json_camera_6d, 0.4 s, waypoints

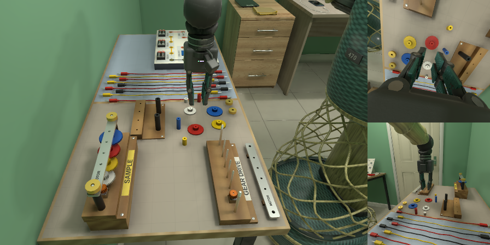R 40 -77 689, -1 77 64, -100 2 -4, 25. Camera 499, 1 -76 -65
{"arm": {"position": [0.040, -0.077, 0.689], "rotation": [0.044, 0.642, -0.766, -0.999, 0.023, -0.038], "gripper": 0.025}}

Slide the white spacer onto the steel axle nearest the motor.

{"arm": {"position": [0.005, -0.127, 0.829], "rotation": [0.044, 0.647, -0.761, -0.999, 0.021, -0.041], "gripper": 0.025}}
